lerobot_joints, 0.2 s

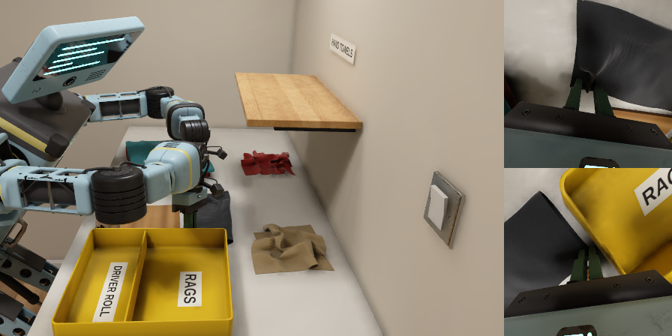R joints 134 29 -100 101 92 -97 -84, 514 -164 21, 0 -26 -97, -42 -88 23, 6. L joints 128 22 -92 96 93 -90 73, 522 68 17, 0 1 -100, 0 -100 -1, 22. Torso joints 278. Base. Camera 536 -1184 661, 11 91 -40, 99 -10 5
{"right_j1.pos": 133.9, "right_j2.pos": 29.4, "right_j3.pos": -99.8, "right_j4.pos": 101.3, "right_j5.pos": 92.0, "right_j6.pos": -97.3, "right_j7.pos": -84.1, "right_grip.pos": 5, "left_j1.pos": 127.9, "left_j2.pos": 22.4, "left_j3.pos": -91.8, "left_j4.pos": 95.6, "left_j5.pos": 92.5, "left_j6.pos": -89.6, "left_j7.pos": 73.0, "left_grip.pos": 20, "t1.pos": 278.0, "forward.pos": 0.0, "left.pos": 0.0, "turn_left.pos": 0.0}

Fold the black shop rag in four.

{"right_j1.pos": 133.9, "right_j2.pos": 29.3, "right_j3.pos": -99.8, "right_j4.pos": 101.3, "right_j5.pos": 92.0, "right_j6.pos": -97.3, "right_j7.pos": -84.0, "right_grip.pos": 9, "left_j1.pos": 127.9, "left_j2.pos": 23.2, "left_j3.pos": -91.8, "left_j4.pos": 96.2, "left_j5.pos": 92.4, "left_j6.pos": -89.7, "left_j7.pos": 72.9, "left_grip.pos": 28, "t1.pos": 278.0, "forward.pos": 0.0, "left.pos": 0.0, "turn_left.pos": 0.0}
